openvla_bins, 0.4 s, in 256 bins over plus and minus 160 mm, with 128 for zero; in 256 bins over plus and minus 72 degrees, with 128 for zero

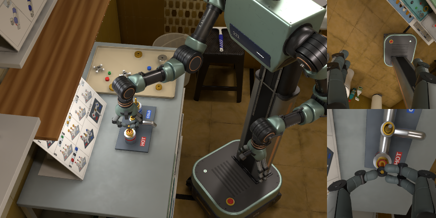R -147 73 1626, 0 65 76, 100 -6 4, 12, tips 0 -15 130, 12 13 130, -12 14 131. L 359 225 1576, 0 63 77, -48 -68 56, 126, tips 0 75 145, 12 -74 147, -12 -74 147. Base. Camera 2244, -1 -65 -76

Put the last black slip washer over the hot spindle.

129 137 138 128 128 128 0 128 128 128 128 128 128 128 128 128 128 128 128 128 128 128 255 128 128 128 128 128 128 128 128 128 128 128 128
